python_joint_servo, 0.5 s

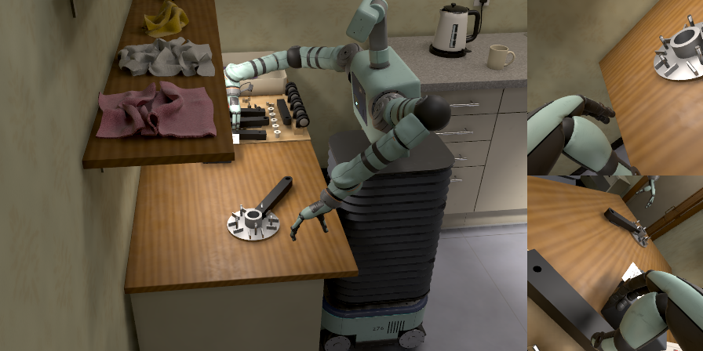R joints 55 66 -47 82 136 -81 -53, 527 -283 76, 7 1 -100, -1 100 1, 41, tips 13 12 104, 18 66 105, 3 67 105. L joints 36 124 -68 130 -152 22 -100, 359 470 105, 0 0 -100, -99 -17 0, 81, tips 13 10 103, 18 -89 104, 3 -89 105. Torso joints 213. Base. Camera 627 1745 1123, -9 -84 -54, -99 11 0
right.servo_j([0.960, 1.154, -0.823, 1.427, 2.375, -1.415, -0.922])
right.gripper.move(0.041)
right.move_thumb(0.013, 0.012, 0.104)
right.move_index(0.018, 0.066, 0.105)
right.move_middle(0.003, 0.067, 0.105)
left.servo_j([0.629, 2.168, -1.182, 2.261, -2.646, 0.390, -1.748])
left.gripper.move(0.081)
left.move_thumb(0.013, 0.010, 0.103)
left.move_index(0.018, -0.089, 0.104)
left.move_middle(0.003, -0.089, 0.105)
torso.move(0.213)
base.move(0.000, 0.000, 0.000)

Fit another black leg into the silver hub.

right.servo_j([0.958, 1.154, -0.823, 1.424, 2.369, -1.413, -0.924])
left.servo_j([0.629, 2.168, -1.182, 2.262, -2.647, 0.390, -1.748])
